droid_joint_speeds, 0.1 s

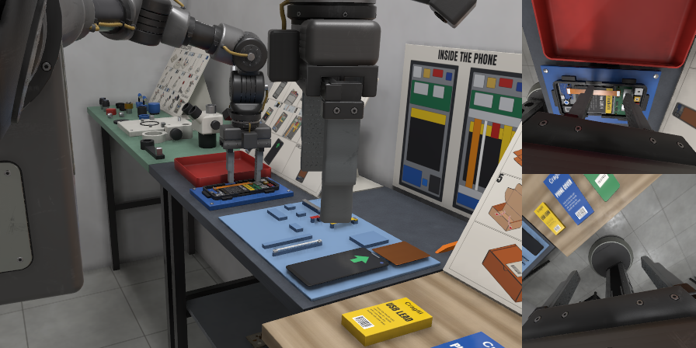R joints 162 5 -146 144 -16 23 -137, 318 -161 1061, 0 0 -100, -31 -95 0, 110. L joints 91 60 -112 71 -72 8 8, 502 577 817, -3 0 -100, 100 -6 -3, 53. Torso joints 699. Base. Camera 135 -508 1188, 34 89 -30, 94 -35 1

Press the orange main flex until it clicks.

[0.00, 0.00, 0.00, 0.00, 0.00, 0.00, 0.00, 0.00, -0.06, 0.02, 0.10, -0.03, 0.01, 0.00, 0.39, 0.51, 0.000, 0.000, 0.000, 0.00]
